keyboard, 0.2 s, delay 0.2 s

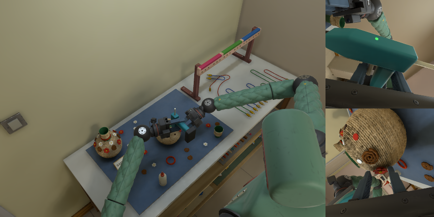R 64 1174 879, -79 39 -48, 50 85 -14, 37. L 63 1021 793, 96 0 27, -1 -100 3, 46. Base. Camera 2083, -3 75 66, 100 4 0

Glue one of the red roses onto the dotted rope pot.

R> d4 r1 s1 L> x1
